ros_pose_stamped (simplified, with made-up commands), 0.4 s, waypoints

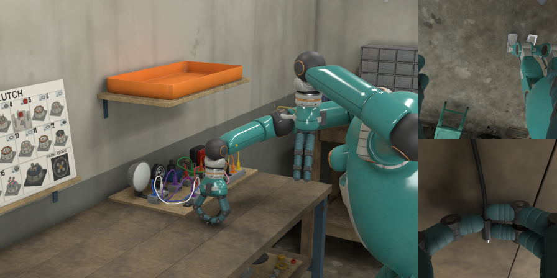R 548 40 7, 3 15 -99, -99 16 0, 3, tips 0 -12 129, 12 7 129, -12 10 130. L 233 370 325, 0 0 -100, 0 -100 0, 126, tips 0 75 145, 12 -74 147, -12 -74 147. Base. Camera 117 1714 752, 24 -93 -26, -97 -25 0
right_pose: {position: {x: 0.5478, y: 0.0398, z: 0.0068}, orientation: {x: -0.646, y: 0.759, z: 0.050, w: 0.059}}
right_gripper: {position: 0.0030}
right_thumb: {thumb_x: 0.0000, thumb_y: -0.0118, thumb_z: 0.1285}
right_index: {index_x: 0.0115, index_y: 0.0070, index_z: 0.1290}
right_middle: {middle_x: -0.0115, middle_y: 0.0096, middle_z: 0.1303}
left_pose: {position: {x: 0.2328, y: 0.3704, z: 0.3252}, orientation: {x: 1.000, y: -0.001, z: 0.000, w: 0.000}}
left_gripper: {position: 0.1261}
left_thumb: {thumb_x: 0.0000, thumb_y: 0.0751, thumb_z: 0.1454}
left_index: {index_x: 0.0115, index_y: -0.0740, index_z: 0.1466}
left_middle: {middle_x: -0.0115, middle_y: -0.0740, middle_z: 0.1466}
base: {forward: 0.0000, left: 0.0000, turn_left: 0.000}

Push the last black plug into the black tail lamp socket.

right_pose: {position: {x: 0.5482, y: 0.0407, z: 0.0258}, orientation: {x: -0.646, y: 0.759, z: 0.050, w: 0.059}}
right_gripper: {position: 0.0000}
right_thumb: {thumb_x: 0.0000, thumb_y: 0.0022, thumb_z: 0.1195}
right_index: {index_x: 0.0115, index_y: -0.0051, index_z: 0.1228}
right_middle: {middle_x: -0.0115, middle_y: -0.0034, middle_z: 0.1233}
left_pose: {position: {x: 0.2326, y: 0.3703, z: 0.3252}, orientation: {x: 1.000, y: 0.000, z: 0.000, w: 0.000}}
base: {forward: 0.0000, left: 0.0002, turn_left: 0.000}
